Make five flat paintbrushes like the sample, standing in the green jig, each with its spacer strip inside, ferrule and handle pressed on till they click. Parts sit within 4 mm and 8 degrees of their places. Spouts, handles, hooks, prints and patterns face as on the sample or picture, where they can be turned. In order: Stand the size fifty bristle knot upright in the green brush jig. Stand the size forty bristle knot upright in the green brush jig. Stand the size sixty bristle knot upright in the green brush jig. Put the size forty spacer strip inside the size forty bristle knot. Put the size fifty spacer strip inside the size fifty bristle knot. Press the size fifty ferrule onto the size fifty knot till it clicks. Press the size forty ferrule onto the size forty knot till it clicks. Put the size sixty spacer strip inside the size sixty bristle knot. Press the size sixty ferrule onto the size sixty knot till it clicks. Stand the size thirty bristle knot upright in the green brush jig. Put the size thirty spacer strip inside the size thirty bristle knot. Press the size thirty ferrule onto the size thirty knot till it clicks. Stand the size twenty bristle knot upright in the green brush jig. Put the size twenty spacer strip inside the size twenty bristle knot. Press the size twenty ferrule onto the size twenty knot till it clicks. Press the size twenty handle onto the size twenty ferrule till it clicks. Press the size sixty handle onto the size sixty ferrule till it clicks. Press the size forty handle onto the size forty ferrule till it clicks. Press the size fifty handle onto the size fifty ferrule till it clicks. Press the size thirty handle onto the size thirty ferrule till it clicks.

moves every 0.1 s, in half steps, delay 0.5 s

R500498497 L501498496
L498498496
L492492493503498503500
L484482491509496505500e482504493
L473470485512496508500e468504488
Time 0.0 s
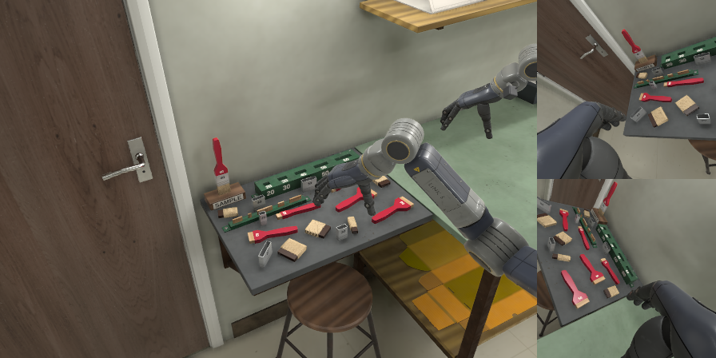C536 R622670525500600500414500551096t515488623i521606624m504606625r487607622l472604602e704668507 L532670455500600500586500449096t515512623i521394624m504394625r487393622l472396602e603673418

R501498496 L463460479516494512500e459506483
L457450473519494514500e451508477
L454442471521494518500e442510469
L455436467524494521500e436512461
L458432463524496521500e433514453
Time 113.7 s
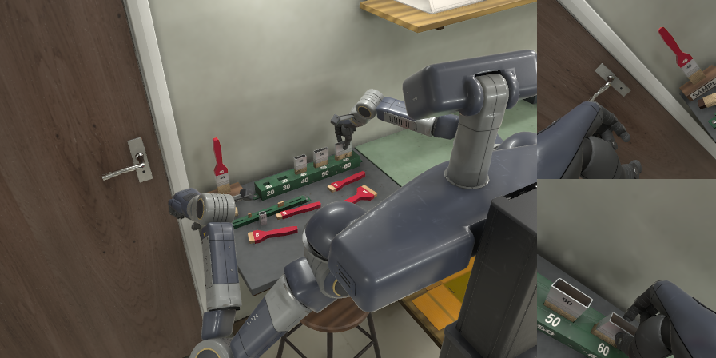C536 R547714583499600503459497591002t515535623i516558625m506545563r490543556l478542551e623666513 L435692472473593524550535421015t515475624i515431625m507457574r490460566l479461559e463695374

R501496498t500496500i500504500m500500501r500500501l500500501 L503498500t500505500i500495500
R501488498t501495500i500506500m500498504r500500503l500499504 L505498510500502497500t500507500i500493500
R503476497t501496501m500497505r500499503l500499503 L509496523498504496500
R508458491502500501500m500499506r500498506l501498505 L518494547495508490500
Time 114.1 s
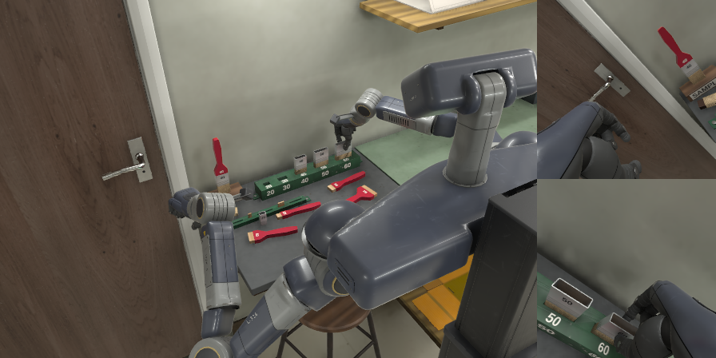C536 R547714583500600502459499591006t514532624i516561625m506545563r490543556l478542551e623665513 L435692473473593524550535420015t515475624i515431625m507457574r490460566l479461559e463695374

R517444480506498502500r500498505l500500503 L525496569493514486500
R532438459512496505500t500499500r500500504l500500503e563482491 L529502580493516484500
R548444438515494507500m500500502r500500502e588488481 L530508584493518484500
R558458426518492510500m500500502r500500502l501500501e604506465 L532514586493518484500
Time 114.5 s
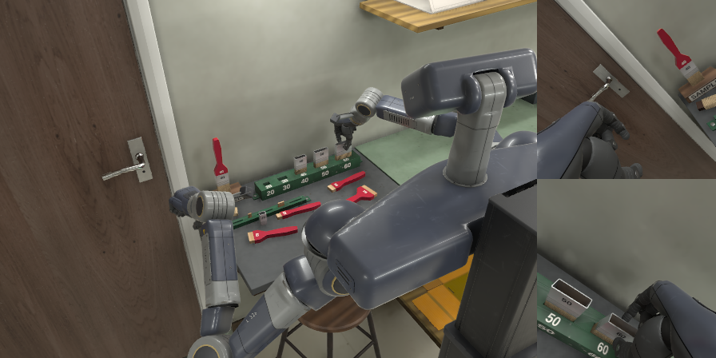C536 R547712583500600502459498591013t515527624i515566625m506543566r490542558l478541553e623664513 L436691475475594524549534420023t515480624i515426625m507457574r490460566l479461559e462695375

R563472417518490510500m500500502l501500501e603518454 L530522584494518482500
R563488417516490509500m500500502e595530445 L529534580494518482500
R559500422516492509500r500500501l500499501e585536438 L524544576493516484500
R544504440512494508500m500501502e561530447 L521554571493516484500
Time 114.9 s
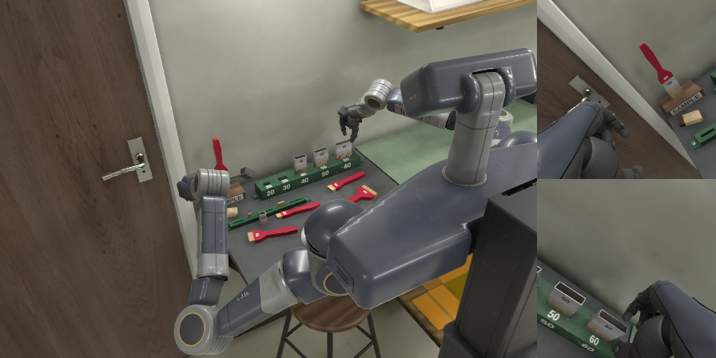C536 R551700576497600508457491590015t515526624i515568625m506543570r490541564l478540557e632661512 L442692491488597520544524413025t515481624i515424625m507457574r490460566l479461559e455689387

R525506461506496505500e536520465 L520562565494518482500
R511504481 L518572555494518482500
Rl501500501 L513578546495516485500
L508572533495512488500
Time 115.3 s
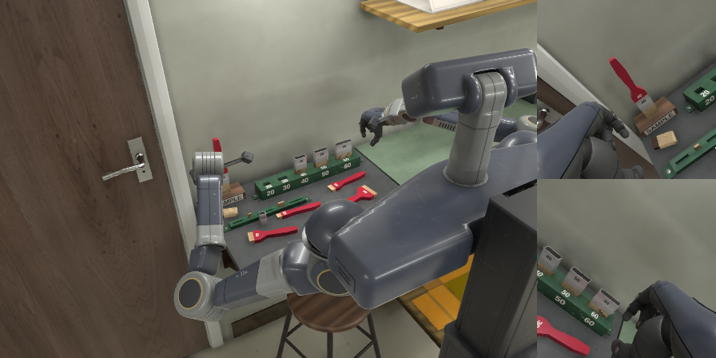C536 R565695559489597522452475584016t515525624i515568625m506543573r490540565l479540558e655664502 L449698509504599515534513407025t515481624i515424625m507457574r490460566l479461559e453684404

L506562521498510490500
L503542508500506494500
L503522500
L501508498
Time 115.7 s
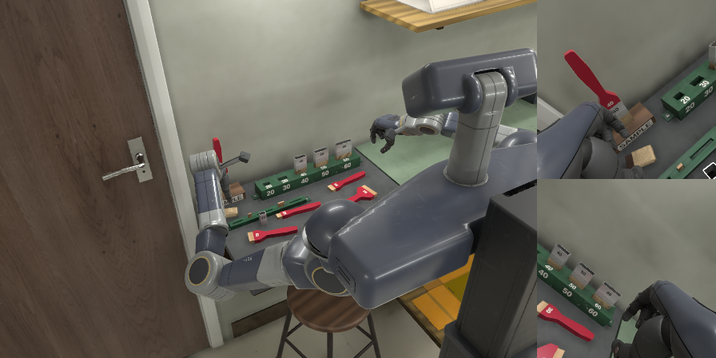C536 R570696552486595526451470582016t515525624i515568625m506544574r490540566l478539559e664669494 L454713523519598508522503402025t515481624i515424625m507457574r490460566l479461559e457684417

hold
hold
hold
hold
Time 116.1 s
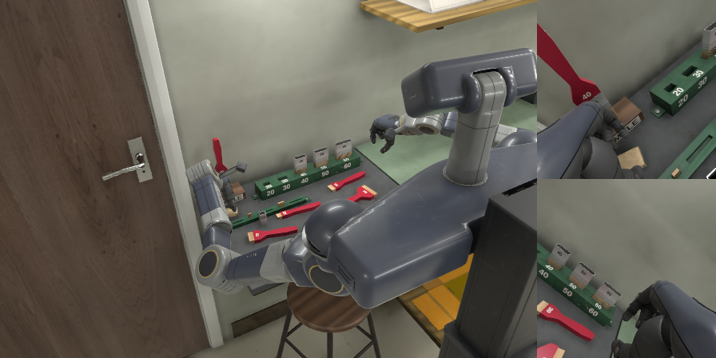C536 R570696553486596526451470582016t515525624i515568625m506544574r490540566l479539560e664668494 L455725527526597504515500401025t515481624i515424625m507457574r490460566l479461559e461687424

hold
R500500497 L498498496
hold
R500500497
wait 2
L501502498
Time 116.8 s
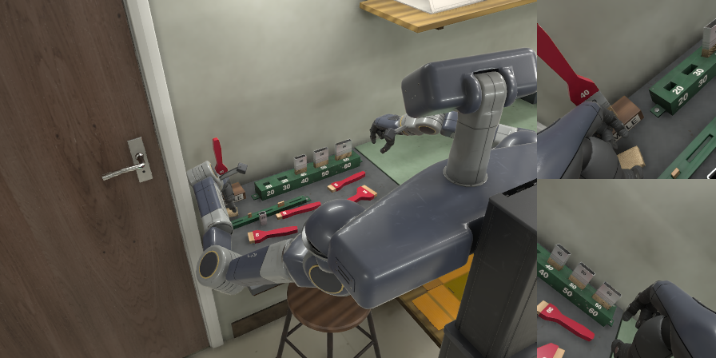C536 R570696553486596526451470582016t515525624i515568625m506544574r490540566l479539560e664668494 L455725528525597504516500401025t515481624i515424625m507457574r490460566l479461559e461687424

L500508497
L500516497e500500500
L500522497
L500522497
L500520497t500495500i500504500
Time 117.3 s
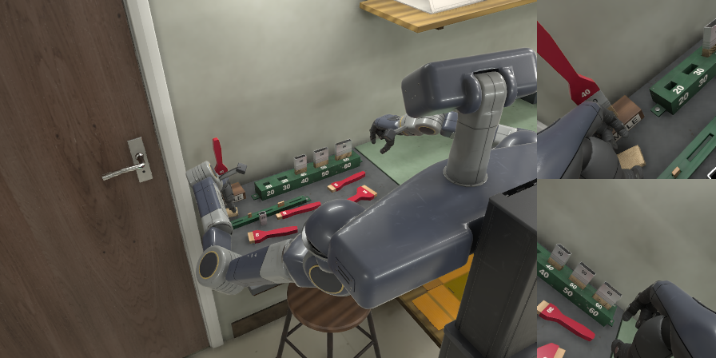C536 R570696552486596526451470582016t515525624i515568625m506544574r490540566l479539560e664669494 L455725527525597504516500401025t515481624i515424625m507457574r490460566l479461559e461687424

L500514497
L501508498t500495500i500504500
L501504498t500496500i500504500
Lt500497500i500504500
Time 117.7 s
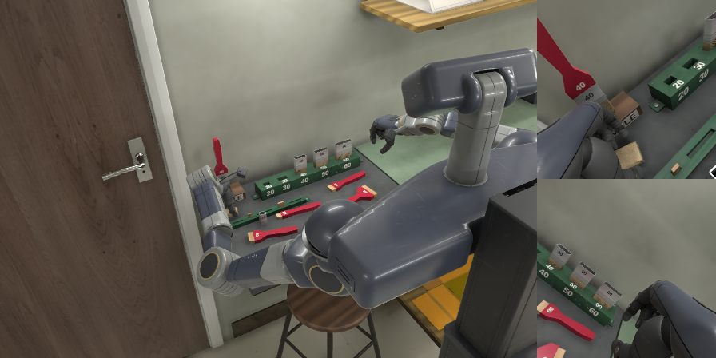C536 R570696552486596526451470582016t515525624i515568625m506544574r490540566l479539560e664669494 L455730527526597504516500401025t515481624i515424625m507457574r490460566l479461559e461688424

Lt500497500i500504500
Lt500496500i500504500
Lt500498500i500502500
Lt501492498i501508498m500500498r500500498l500499499
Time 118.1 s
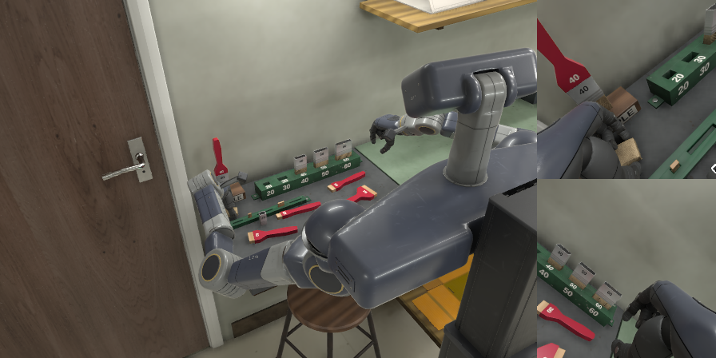C536 R570696552486596526451470582016t515525624i515568625m506544574r490540566l479539560e664669494 L455733527526597504516500401018t515476624i515428625m507457574r490460566l479461559e462690424

L500496497t501487496i502513496m500500497r500500497l501500497
L501490496t501486496i502514496m500500497r500500497l501499497
L505480491t501485496i502514496m500500497r500500497
L513462479m500500497r500500497l500500498
L521448463m500500497r500500497l500500498
L531446445m500500497r500500497l500500498
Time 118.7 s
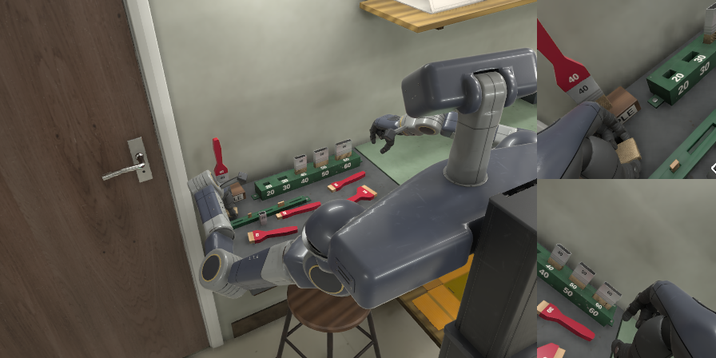C536 R570696552486596526451470582016t515525624i515568625m506544574r490540566l479539560e664669494 L455733527525597504516500401014t515474624i515432625m507457573r490460565l479461559e462690424

L539452430e487510444
L542466423m500500497r500499497l500499498e494516437
L546480419e504526434
L549496415e515536434
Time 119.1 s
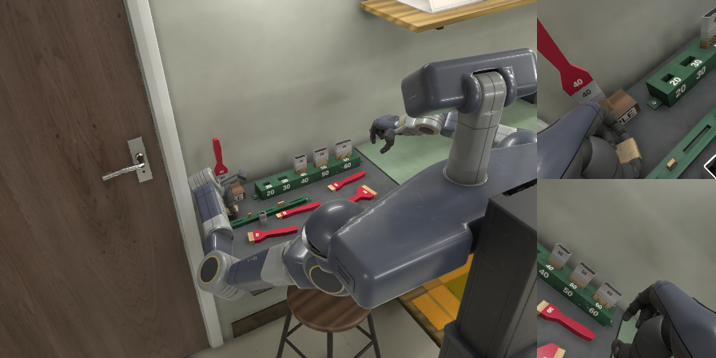C536 R570696553486596526451470582016t515525624i515568625m506544574r490540566l479539560e664669494 L456728525525597504516500401013t515473624i516433625m507457569r490460561l479460556e461690421

L549512415m500499498r499499499l500499499e525542431
L545528420e536546433
L543540426e548548435
L537548439500502500500m500499499r500499499e552546442
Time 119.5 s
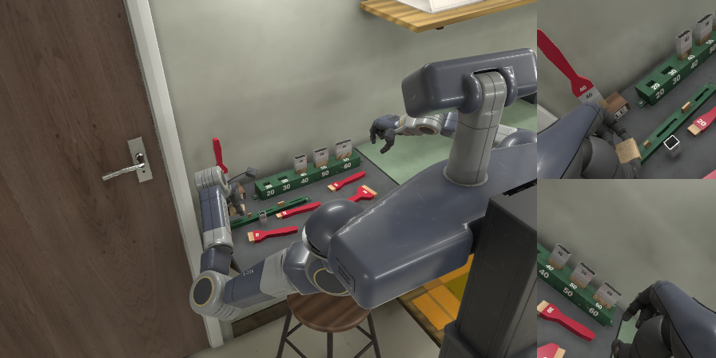C536 R570696552486596526451470582016t515525624i515568625m506544574r490540566l479539560e664669494 L464718511525597505516501401013t515473624i516433625m507457566r490459558l479460553e459693408

L526548454
L516540472
L508528488
L501516496
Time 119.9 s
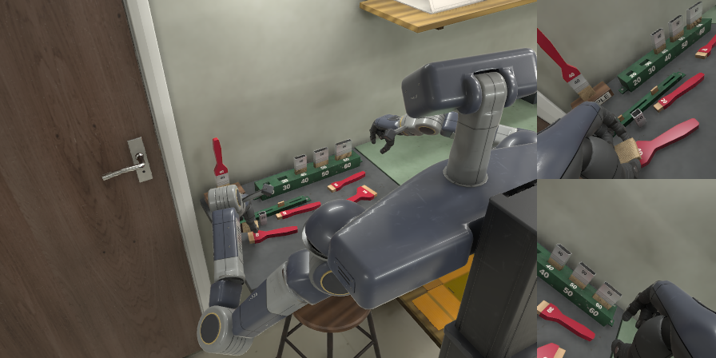C536 R570696552486596526451470582016t515525624i515568625m506544574r490540566l479539560e664669494 L474720493525597505516501401013t515473624i516433625m507456563r490458557l478459551e465702393

L500508497
hold
L501500498
hold
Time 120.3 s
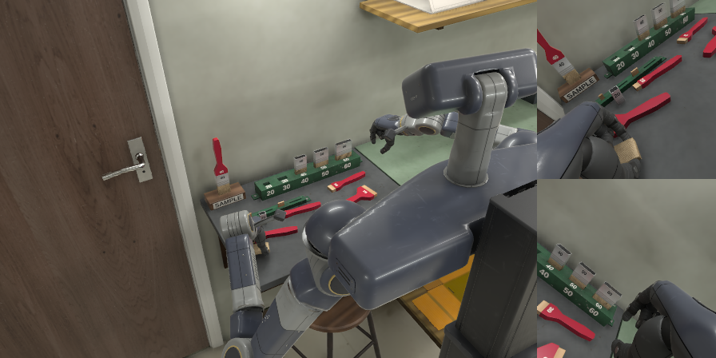C536 R570696552486596526451470582016t515525624i515568625m506544574r490540566l479539560e664669494 L480730483525597505515501401014t515473624i516433625m507455562r490457556l478459551e476711382

hold
L500498497t501489498i501511498
L500496497t500496499i500504499
Lt500501500i500499500
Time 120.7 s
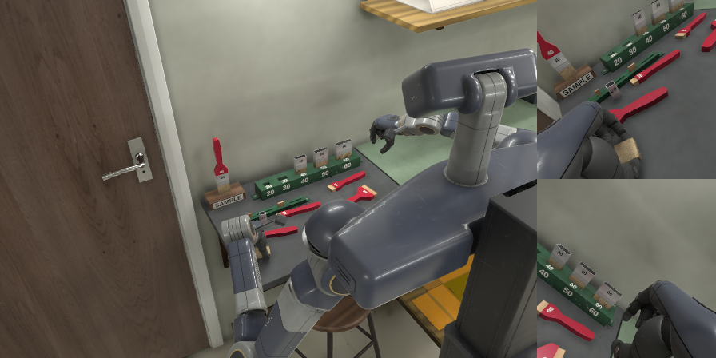C536 R570696553486596526451470582016t515525624i515568625m506544574r490540566l479539560e664669494 L480733482525597505515501401014t515473624i516433625m507455562r490457556l478459551e478712382

Lt500502500i500498500
Lt500502500i500498500
hold
L501496498t500503500i500498500
L501490498t500506500i500496500m500501505r500500503l500501502
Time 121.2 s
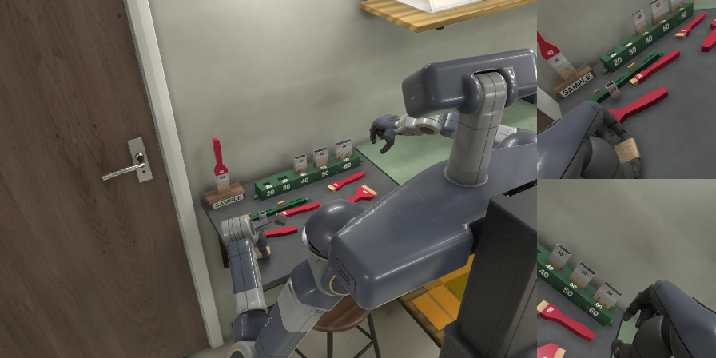C536 R570696552486596526451470582016t515525624i515568625m506544574r490540566l479539560e664669494 L480733482525597505515501401014t515473624i515432625m507455562r490457556l478459551e477712382

L500482497m500502507r500501504l501502505
L494468498501500496500i500497500m500501508r500502507l500501504
L489458498502500491500i500499500m500500506r500501504
L473460495502500486500m500500504r500499503l500500502
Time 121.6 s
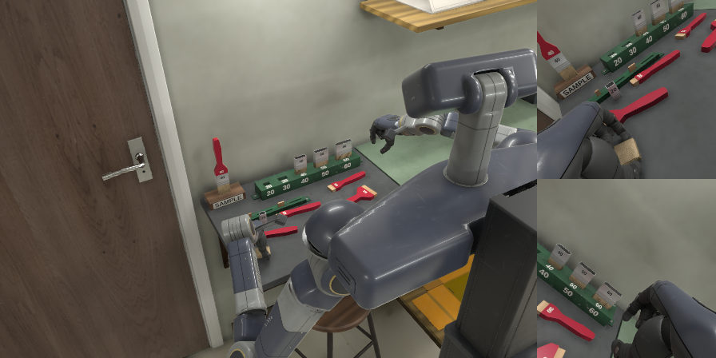C536 R570696552486596526451470582016t515525624i515568625m506544574r490540566l479539560e664669494 L480733482525597505515501401018t515476624i515430625m507455562r490457556l478459551e477712382

L458470493501500480500m500500503r500500502
L457490492503500479500r500500502
L464510493503500481500l501500502e497496495
L478518495r500500501
